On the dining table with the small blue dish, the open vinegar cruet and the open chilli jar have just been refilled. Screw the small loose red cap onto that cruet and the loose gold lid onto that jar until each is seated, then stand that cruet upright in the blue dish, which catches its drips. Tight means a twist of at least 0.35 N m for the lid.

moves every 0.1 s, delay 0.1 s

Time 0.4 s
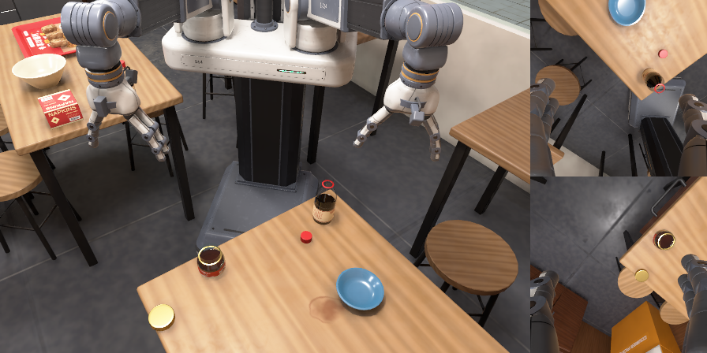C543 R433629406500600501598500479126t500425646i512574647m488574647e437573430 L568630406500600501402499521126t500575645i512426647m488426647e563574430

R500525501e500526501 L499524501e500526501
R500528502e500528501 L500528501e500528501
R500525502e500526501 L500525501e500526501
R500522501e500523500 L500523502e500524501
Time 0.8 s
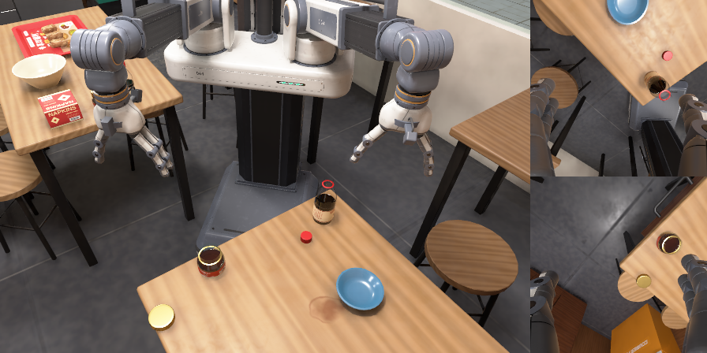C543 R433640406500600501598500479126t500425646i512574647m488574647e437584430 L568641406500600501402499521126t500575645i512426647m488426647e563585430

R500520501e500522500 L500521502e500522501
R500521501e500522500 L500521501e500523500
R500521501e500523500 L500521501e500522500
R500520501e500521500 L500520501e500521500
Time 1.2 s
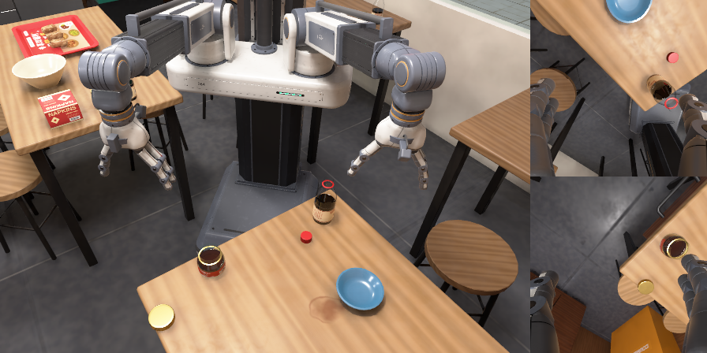C543 R433650406500600501598500479126t500425646i512574647m488574647e437594430 L568650407500600501402499521126t500575645i512426647m488426647e563595430

R500517501e500518500 L500517501e500518501
R500517501e500519500 L500517501e500518500
R500515501e500517500 L500515501e500517500
R500510501e500512500 L500510501e500512500
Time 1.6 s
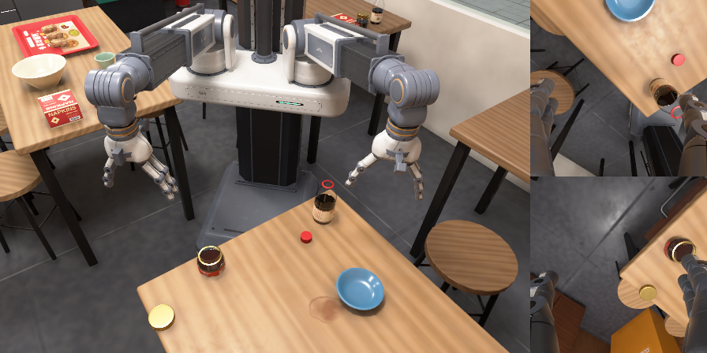C543 R433657406500600501598500479126t500425646i512574647m488574647e437601430 L568658407500600501402499521126t500575645i512426647m488426647e563602430

hold
hold
hold
hold
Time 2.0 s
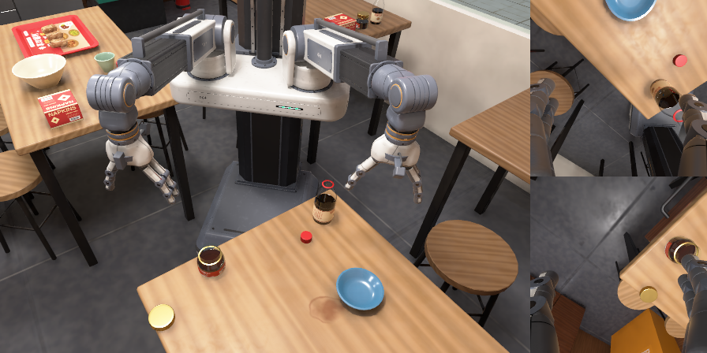C543 R433658406500600501598500479126t500425646i512574647m488574647e437603430 L568659407500600501402499521126t500575645i512426647m488426647e563603430

hold
R509502502500495500500t500506500i500494500m500494500 L499502506497504505500t500493500i500507500m500507500
R518505502500489500500t500512500i500488500m500488500 L498505511495509510500t500488500i500512500m500512500
R528508503500483500500t500511500i500489500m500489500 L498509516492513515500t500489500i500511500m500511500
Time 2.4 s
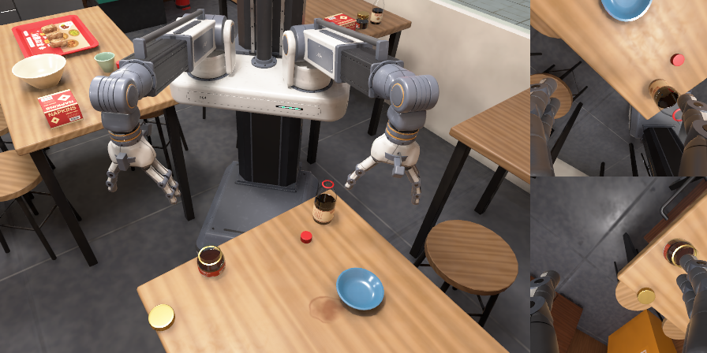C543 R435659406500600501599500484124t500429646i512570647m488570647e438603430 L567660408495600499403496524124t500571646i512430647m488430647e564604431

R533510504500479500500t500509499i500490499m500490499 L497511518489515518500t500491500i500511500m500511500
R539512504499476500500t500507500i500489500m500490500 L497513521486517521500t500493500i500511500m500511500
R541514504499475500500t500506500i500489500m500489500 L496515523484518522500t500494500i500511500m500511500
R543514504500474499500t500506500i500488500m500488500 L496516524482518522500t500494500i500504500m500504500
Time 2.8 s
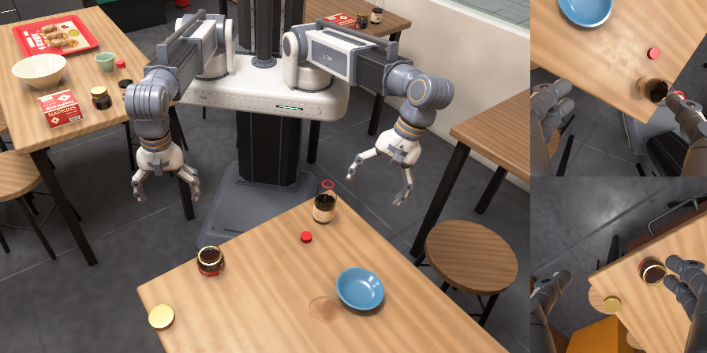C543 R451665407500600500598500519095t500442646i512554647m488554647e453608432 L565666416463592485417475551095t500558646i512447647m488447647e577614448

R543514504500473499500t500507500i500489500m500489500 L496516524480518521500t500494500i500504500m500504500
R543514504500473500500t500507500i500489500m500489500 L495516524478517521500t500495500i500499500m500499500
R543514504500474500500t500508500i500489500m500488500 L495516524477516520500t500498500i500506500m500506500
R543514504500474499500t500508500i500495500m500495500 L495517524475514520500i500503500m500503500
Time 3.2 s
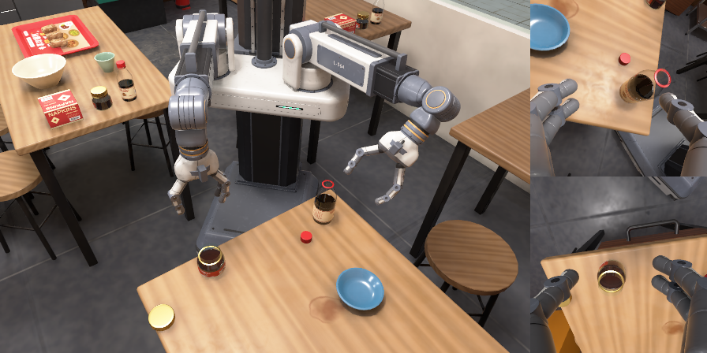C543 R467671408499600501587500550076t500449646i512542647m488542647e464612433 L563671424437573474438472573087t500553646i512449647m488449647e586625460

R543514504500473499500t500509500i500495500m500495500 L495516523475512519500t500499500i500500499m500500499
R544514504500473500500t500509500 L495515521476510517500t500489500i500506500m500506500
R544514504500473500500t500504500i500499500m500499500 L495514519477509515500t500497500i500500499m500500499
R543514504499474499500t500504499i500494499m500493499 L496512516480506512500t500496499i500504500m500504500
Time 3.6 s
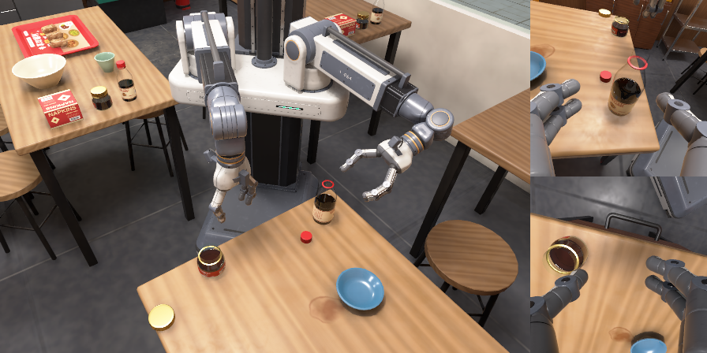C543 R485677409499600501562500579060t500459646i512536647m488536647e479618434 L560678433417543465456488589077t500547646i512453647m488453647e594645472

R543514504499474499500t500503500i500499500m500499500 L496509513485504509500t500503499i500498500m500498500
R543514504500473499500t500506499i500496499m500496499 L497504508491502505500
R543514504500473500500t500502500i500502500m500502500 L499501503
R542514504500474500500t500501500 Lt500501500
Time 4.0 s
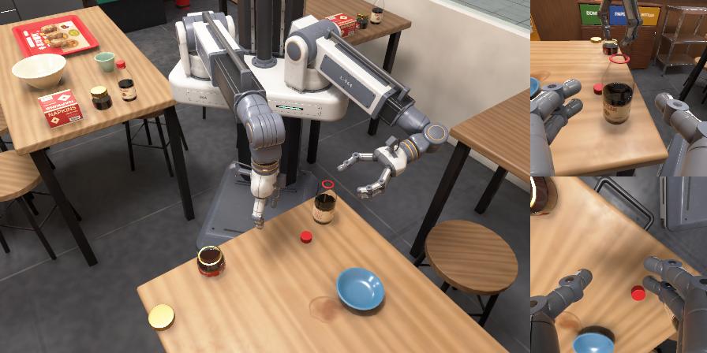C543 R504683410500600501527499596052t500464645i512533646m488533646e494623435 L559680437411525462461500592080t500549645i512453647m488453647e597657477

R542513504500474500500 Li500499500m500499500
R540513503500476499500
R536512503500478499500
R529509503499481499500
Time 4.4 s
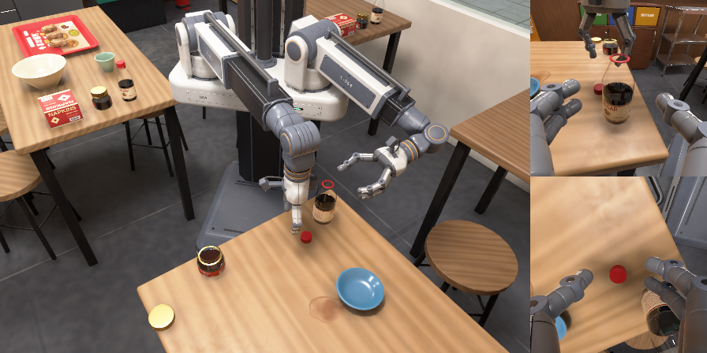C543 R521689411500600501492499600054t500464645i512535646m488535646e509628435 L559681437411526463461500592081t500549645i512452647m488452647e597657477

R523506503499485500500
R513503502500492500500
hold
R499499501500500499500
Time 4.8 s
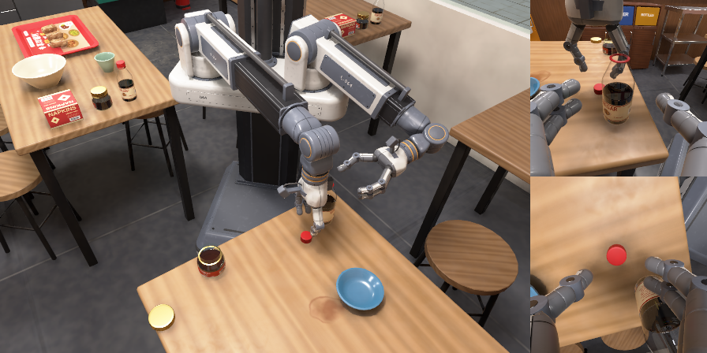C543 R529692412500600500474499597054t500464645i512535646m488535646e518631435 L559681437411526463461500592081t500549645i512452647m488452647e597657477

R499499501
hold
hold
R499498501 L499498501
R499497501 L498498502500501500500
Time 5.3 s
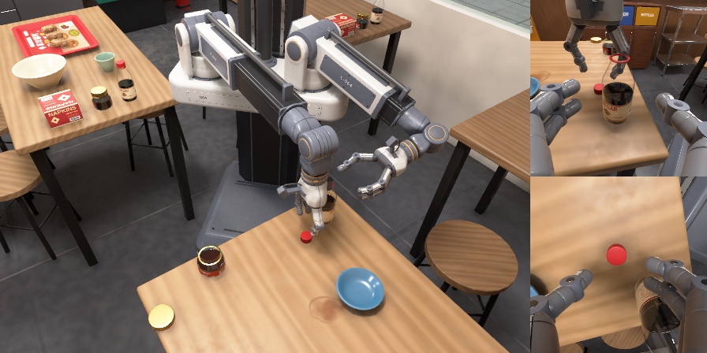C543 R529692412500600500474500597054t500464645i512535646m488535646e518631435 L559681437411526463461500592081t500549645i512452647m488452647e597657477

hold
hold
hold
R499503500t500505500i500495500m500495500 L495506499t500495500i500505500m500505500
R499508498 L491514497
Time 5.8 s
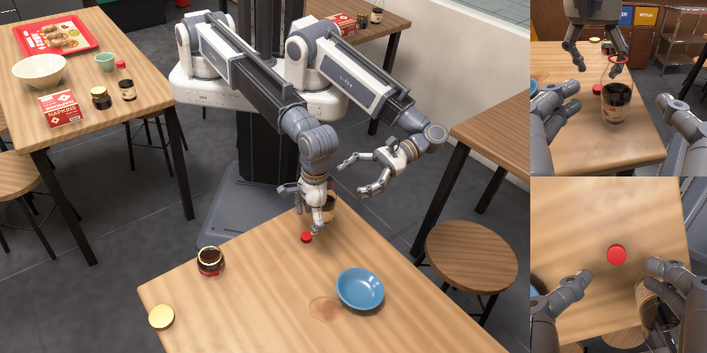C543 R529692412500600500474500597054t500464645i512535646m488535646e518630435 L559680437411526463462500593081t500549645i512452647m488452647e597657477

R499514497t500505500m500495500 L485522494i500505500m500505500
R500517497t500505500i500495500m500495500 L481527493t500497500i500505500m500505500
R500520497t500505500i500495500m500495500 L477527491i500505500m500505500
R500520498t500505500i500495500m500495500 L474523490t500496500i500505500m500505500
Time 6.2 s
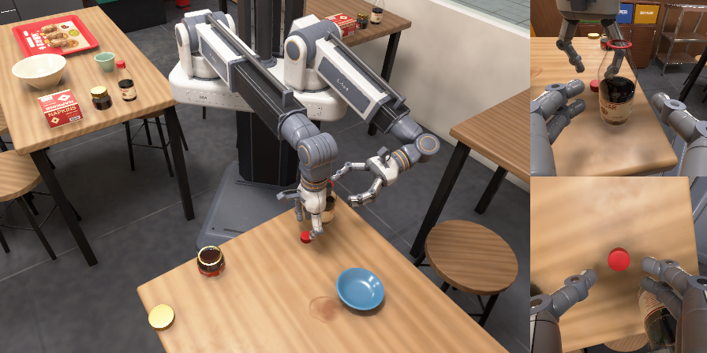C543 R529698411500600500474500597042t500470645i512529646m488529646e518637433 L552691435410525464462500593069t500544645i512458647m488458647e591666474

R499516499t500505500i500495500m500495500 L476516491t500495500i500505500m500505500
R499511501t500505500i500495500m500495500 L481510493t500495500i500505500m500505500
R499505501t500505500i500495500m500495500 L489504496t500495500i500505500m500505500
Rt500505500i500495500m500495500 Lt500495500i500505500m500505500
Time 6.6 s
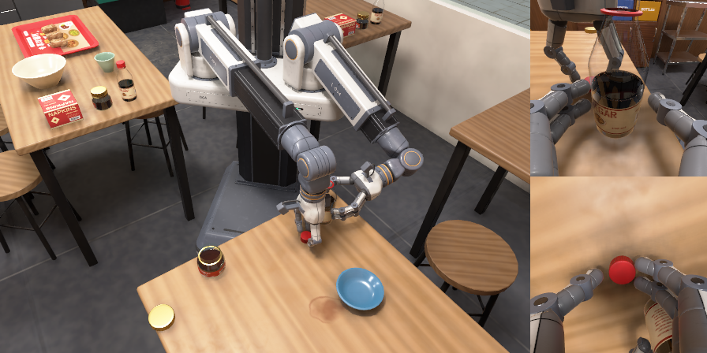C543 R529704410500600500474500597031t500476645i512524646m488524646e518641433 L544697431410526464462500593060t500540645i512463647m488463647e586670472

Rt500505500i500495500m500495500 Lt500495500i500505500m500505500
Rt500505500i500495500m500495500 Lt500495500i500499500m500505500
Rt500503499i500499499m500499499 Lt500499500i500501500m500501500
Rt500508497i500495498m500495498 Lt500495499i500505499m500504499
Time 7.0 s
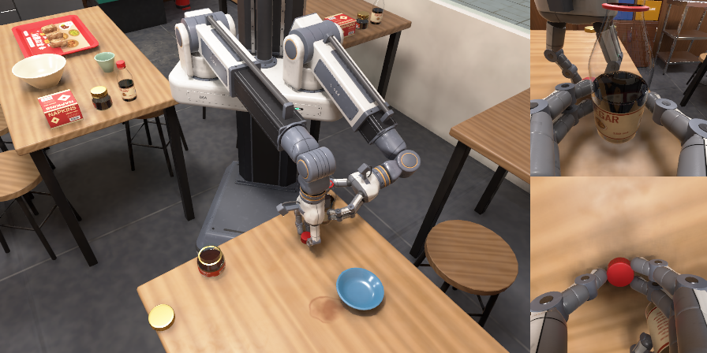C543 R529705410500600500474500597023t500480646i512520647m488519647e518642433 L543697431411526463462500593052t500535645i512466647m488467647e585670472

Rt500513495i500491497m500491497 Lt500489498i500510498m500509498
Rt500514495i500489497m500489497 Lt500485497i500512498m500512498
Rt500513495i500488497 Lm500511498
Rt500511496i500490497m500491497 Lt500485497i500512498m500512498
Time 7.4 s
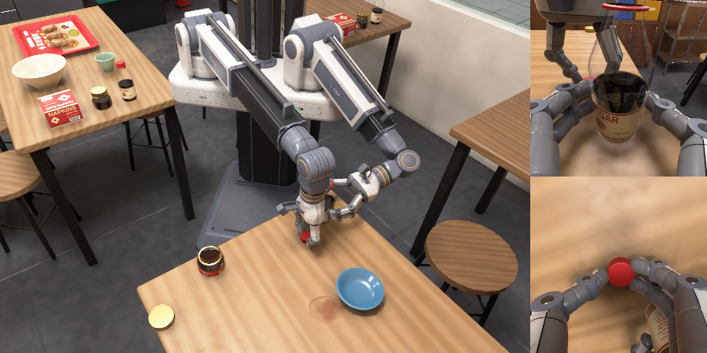C543 R529705410500600500474500597021t500481645i512520646m488519646e518642433 L543697431411526463462500593050t500534645i512467646m488468646e585670472

R500497501t500509497i500492498m500493498
R500486501
R500472501
R500456501500501500500
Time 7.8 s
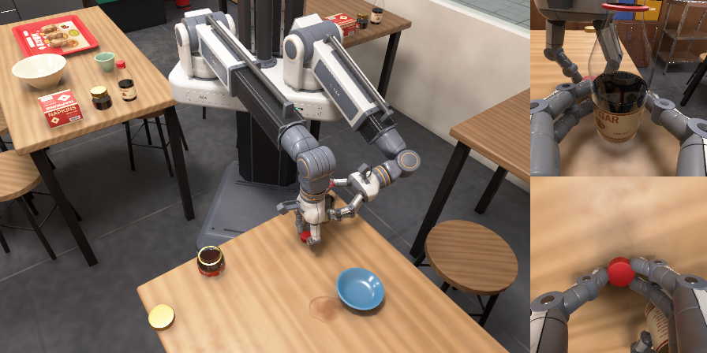C543 R529703410500600500474500597021t500481645i512520647m488518646e518640433 L543697431411526463462500593049t500534645i512468646m488468646e585670472

R501445503500502500500
R504438505500502500500
R509439509500503500500
R519445517500504500500t500511496i500490497m500492497
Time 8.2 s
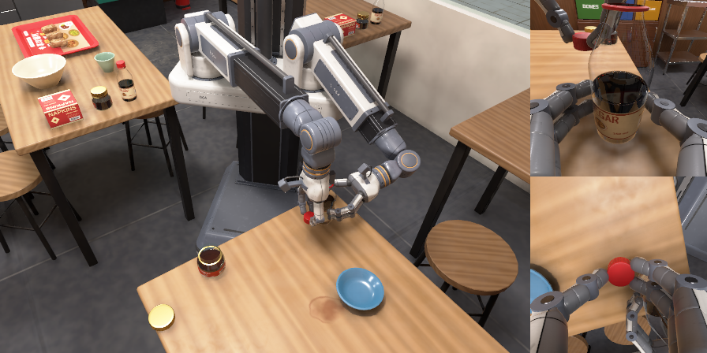C543 R530683411500600500476500597021t500481645i512520647m488519646e518623434 L543697431411526463462500593049t500534645i512468646m488468646e585670472

R530454527500506500500t500512495i500489496m500491497
R538467534500507500500t500513495i500488496m500490497
R541477536501507500500
R535486531501507500500t500511496i500490497m500492497
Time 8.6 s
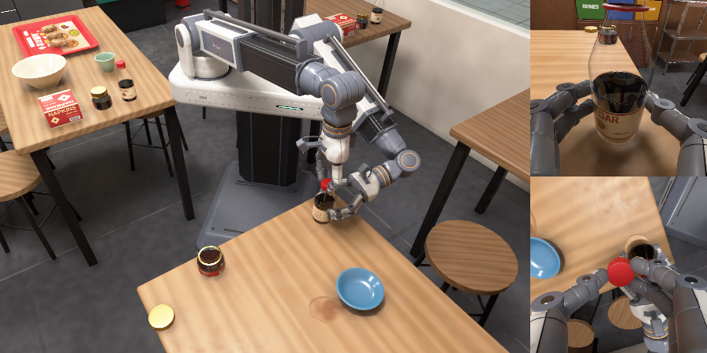C543 R541664420500600500484501599020t500481645i512520647m488518646e528607442 L543697431411526463462500593049t500534645i512468646m488468646e585670472

R526490523500507500500t500509497i500492497m500493498
R513495513
hold
L499499501
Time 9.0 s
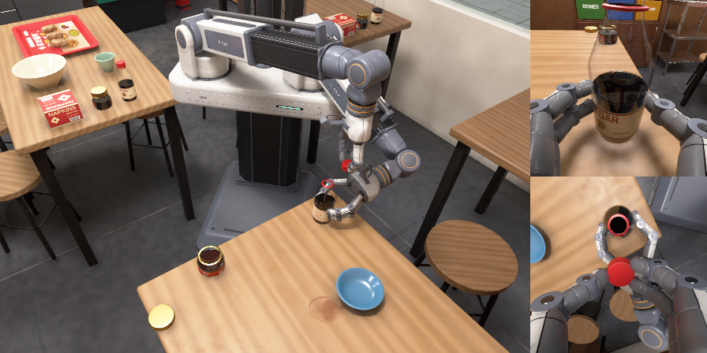C543 R553660430500600500493500600021t500481645i512520646m488518646e538603451 L543697431411526464462500593049t500534645i512468646m488468646e585670472

hold
R497500500
R486503499
R475507497
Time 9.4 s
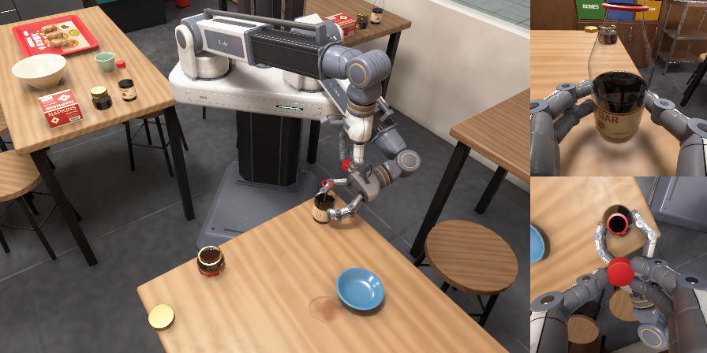C543 R552660430500600500493500600021t500481645i512520646m488518646e538604450 L543697431411526463462500593049t500533645i512467646m488468647e585670472

R472514497
R477518498
R486512499
hold
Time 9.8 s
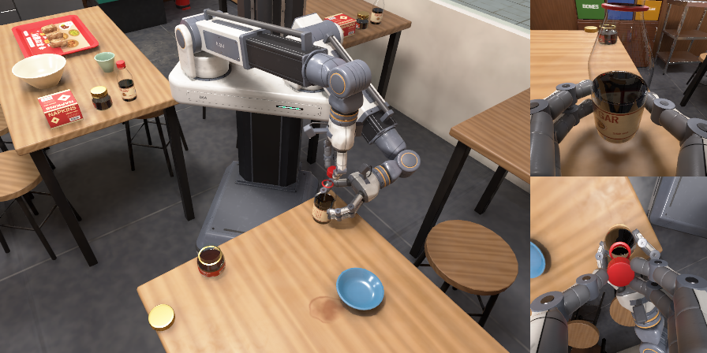C543 R543665429500600500493500600021t500481645i512520646m488518646e529608450 L543697431411526463462500593049t500533645i512467646m488468647e585670472

R499499501
hold
hold
hold
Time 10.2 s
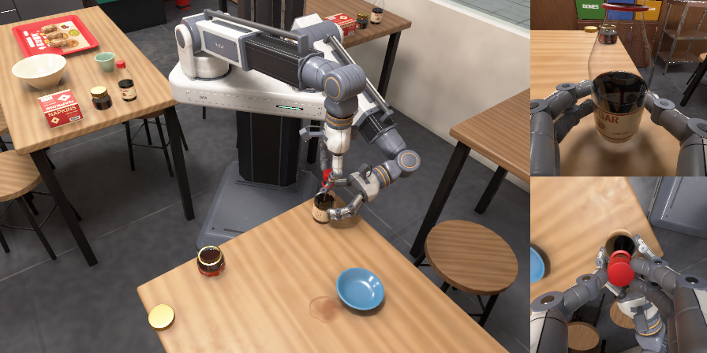C543 R542667429500600500493500600021t500481645i512520646m488518646e528609450 L543697431411526463462500593049t500533645i512467646m488468647e585670472

R499500501
R499502501
R499504501
R499505501
R499505501
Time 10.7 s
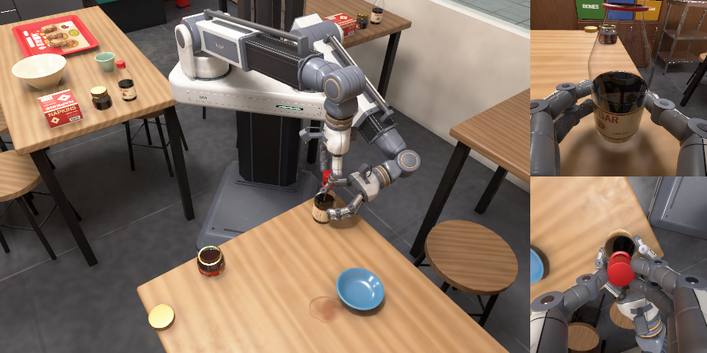C543 R541668429500600500493500600021t500481645i512520646m488518646e528611450 L543697431411526463462500593049t500533645i512467646m488468647e585670472

R499504501
R500504500
R500504500
R499504501
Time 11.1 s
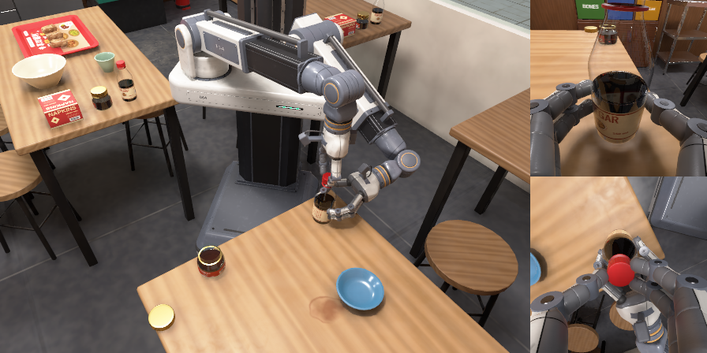C543 R541671429500600500493500600021t500481645i512520646m488518646e528613450 L543697431411526463462500593049t500533645i512467646m488468647e585670472

R499499501t500510496i500491497
Rt500511496i500490497m500492497
hold
hold
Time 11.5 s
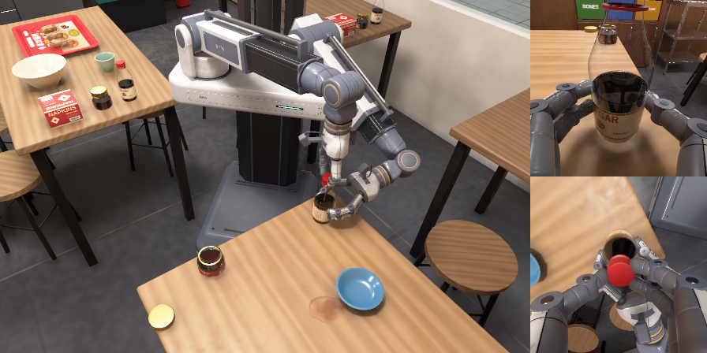C543 R541671429500600500493500600021t500481645i512520646m488518646e528613450 L543697431411526463462500593049t500533645i512467646m488468647e585670472

hold
hold
R499499501500509500500t500510496i500492498m500493498
R499499500500519500500t500514495i500488497m500490497 Lt500478494i500517497m500518496
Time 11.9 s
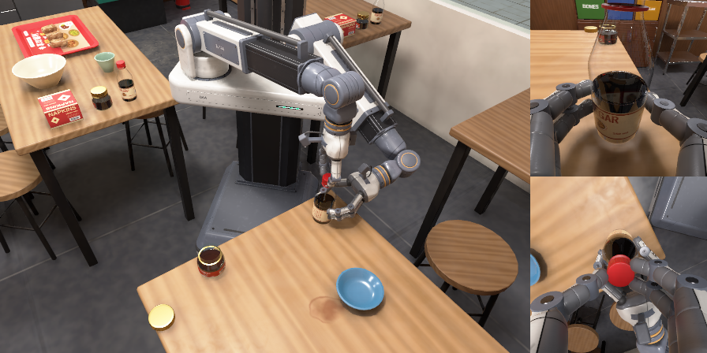C543 R541671429500600500493500600021t500481645i512520646m488518646e528613450 L543697431411526463462500593049t500533645i512467646m488468647e585670472

R499499500500531500500t500516493i500487496m500488496 Lt500475492i500519496m500520495
R499499501500540499500t500517493i500486496 Lt500474491i500520495m500521494
R498500501500549499500i500486495 Lt500474492
R498499501500553500500
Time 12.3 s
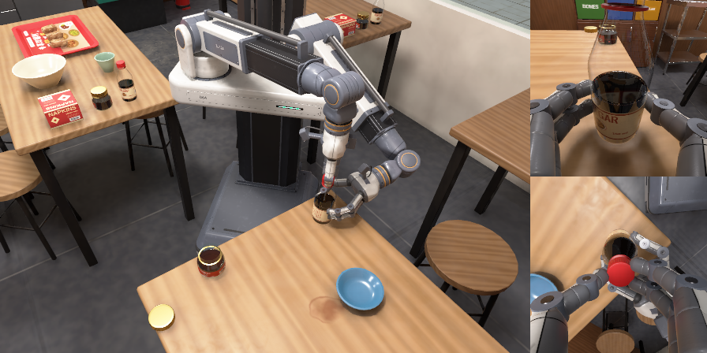C543 R541671429500600500532500595020t500481645i512520646m488518646e528613450 L543697431411526464462500593048t500533645i512468647m488468646e585670472

R499499501500555500500t500517493i500485495m500487496
R499499502500556500500t500520491i500484494m500485495
R499500502500556499500t500522490i500482493m500484494
R499500502500556499500t500523489i500481492m500483493
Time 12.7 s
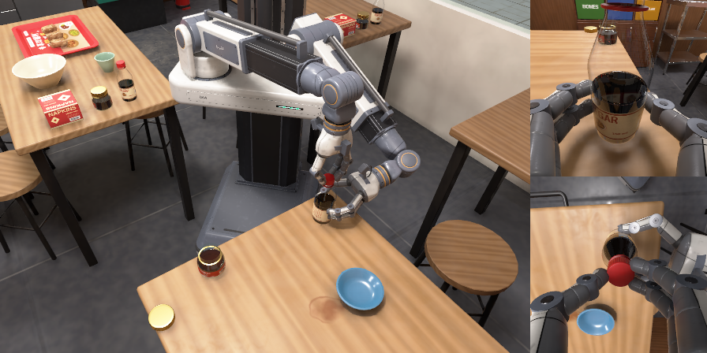C543 R541671429500600500589500546020t500482645i512519646m488518646e527613451 L543697431411526464462500593048t500533645i512468647m488468646e585670472

R499499502500555500500
R499499502501555500500i500481493
R499499501501556499500
R499499501500556499500
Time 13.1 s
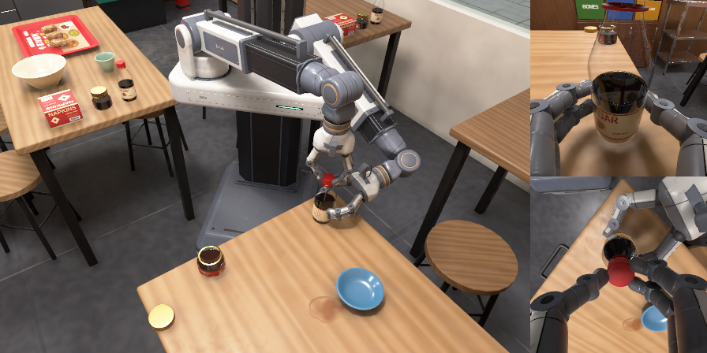C543 R541671430500600500592500460019t500482645i512519646m488517646e527613451 L543697431411526464462500593048t500533645i512468646m488468646e585670472

R500499502500556500500
R501499502500556500500
R501499501500556500500
R500499501500555500500
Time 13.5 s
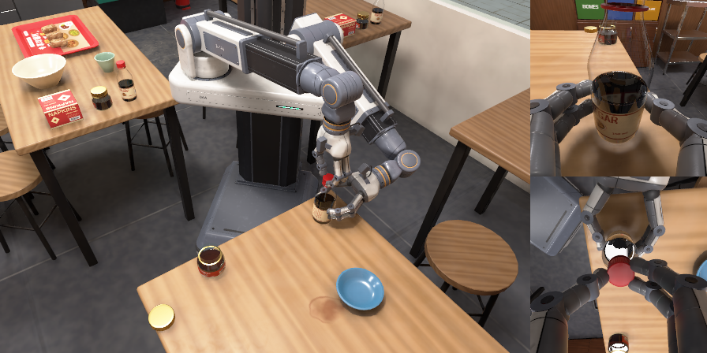C543 R541671430500600500545500411019t500482645i512519646m488517646e527613451 L543697431411526464462500593048t500533645i512468646m488468646e585670472

R500499501500554500500
R500499501500553500500
R501499501500550499500
R501499501500546499500
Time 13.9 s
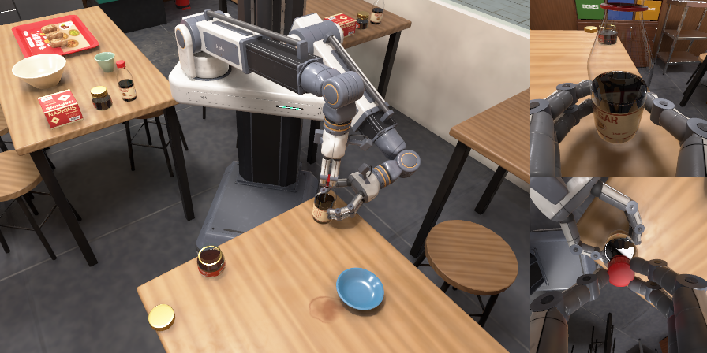C543 R541671430499600500470500405019t500482645i512519646m488517646e528613451 L543697431411526464462500593048t500533645i512468647m488468646e585670472

R500499500500540500500
R500499500500535500500t500520491i500483493m500485494
R500499500500530500500t500518492i500484494m500487495
R500499500500526500500t500516494i500486495m500489496
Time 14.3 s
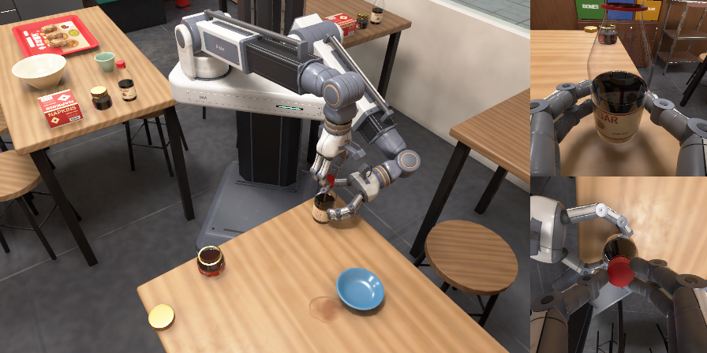C543 R541671430500600500422500437019t500482645i512519646m488517646e528614451 L543697431411526464462500593048t500533645i512468647m488468646e585670472

R500499500500522500500
R500499501500519500500
R500499501500515500500t500518492i500485495m500486495
R499499500500513500500t500521491i500483494m500484494
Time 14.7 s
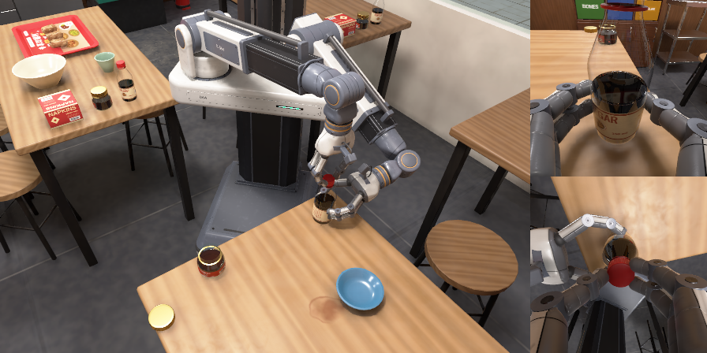C543 R542671430500600500405500469020t500482645i512519646m488518646e528614451 L543697431410526464462500593048t500533645i512468647m488468646e585670472

R499499500500510500500t500523489i500481493m500482493
R499499500500508500500
R500499501500505500500
hold
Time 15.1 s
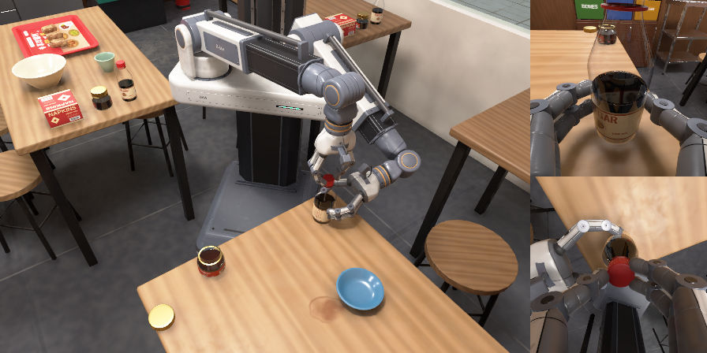C543 R542671430500600501402500480019t500482645i512519646m488518646e528613451 L543697431410526464463500593048t500533645i512468647m488468646e585670472

hold
hold
Rt500512496i500490497m500491497 Lt500487497i500511498m500511498
R499498500t500499500i500499500m500499500 L500499501t500499500i500501500m500501500
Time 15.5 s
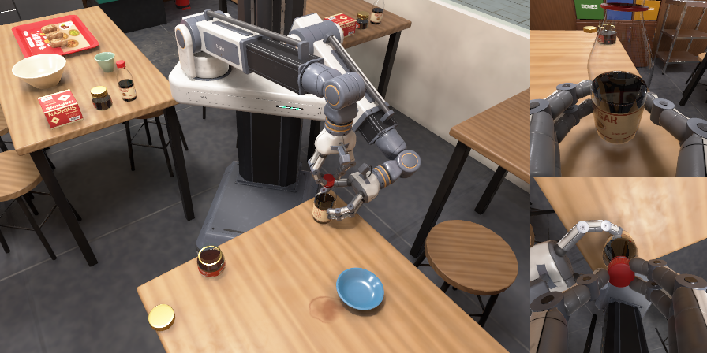C543 R542671430500600501402500481019t500482645i512519646m488518646e528613451 L543697431410526464463500593048t500533645i512468647m488468646e585670472

Rt500498500i500501500m500501500 L501498501t500501500i500499500m500499500
R499497501t500498500i500503500m500502500 L501498501t500502500i500497500m500497500
R499496501t500498500i500504500m500503500 L502498502t500503500i500497500m500497500
R499493501t500492500i500509500m500508500 L505498503t500507500i500493500m500493500
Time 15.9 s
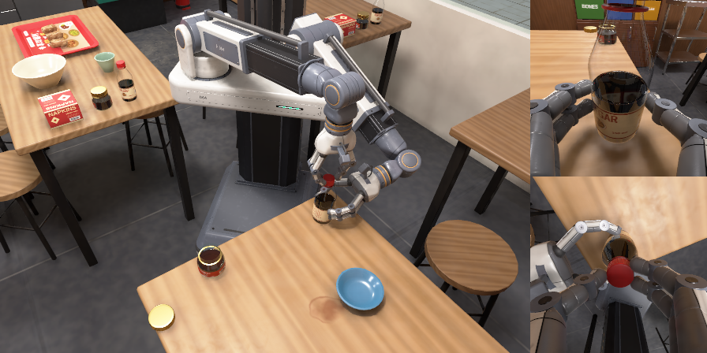C543 R542671430500600501402500482024t500479645i512520646m488520647e528613451 L544697431410526464463500593053t500535645i512466647m488466647e585670472

R496485498499498500500t500484500i500516500m500516500 L512497506t500508500i500493500m500493500
R491478495498494500500t500477500i500522500m500522500 L520495509t500506500
R477480485497483500500t500479500i500520500m500521500 L530491513
R464487476495471501500 L536489516
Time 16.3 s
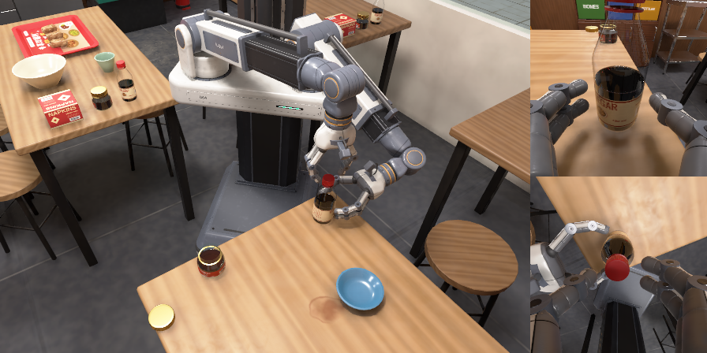C543 R539665428500600499403499476061t500460646i512539647m488538647e525607449 L550696434411526463462500593067t500543645i512459647m488459647e592669475

R456493470494465502500 L533487515
R454495469493464503500 L524487511
R454497468493463504500 L512491506
R454499468493463505500 L504496502
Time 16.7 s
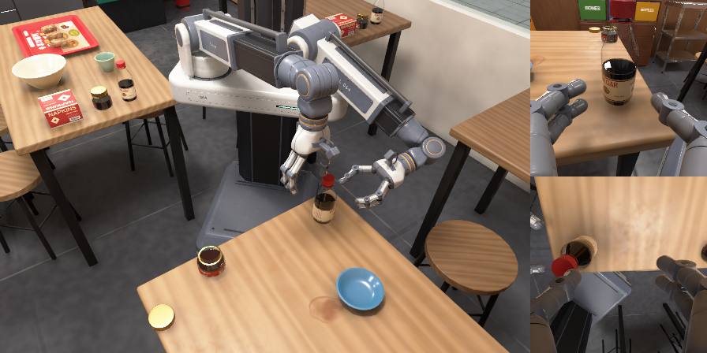C543 R524662417500600492422495438080t500451646i512548647m488548647e513606445 L562692438411526463462500592068t500543645i512458647m488458647e600666478

R454502469493463506500
R454504469493463507500
R454506469493464508500
R454508469493464508500
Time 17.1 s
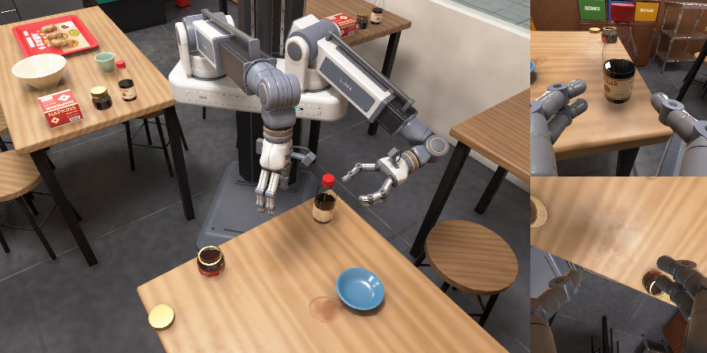C543 R503664402499598481470481406080t500451646i512548647m488548647e494609437 L563691439411526463462500593068t500543645i512458647m488458647e601666478

R455511469493464509500
R455514469493465510500
R456517469494466511500
R456519470494466512500
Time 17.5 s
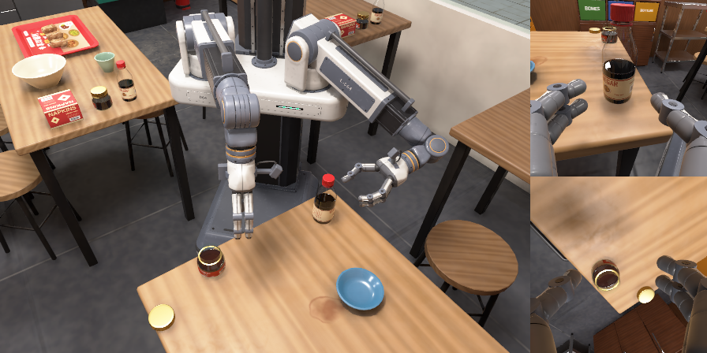C543 R486668391499596473515473405080t500451646i512548647m488548647e482613432 L563691439411526463462500593068t500543645i512458647m488458647e601666478

R457521471494466512500
R457523471494467512500
R457524471494468513500
R457525471493468514500
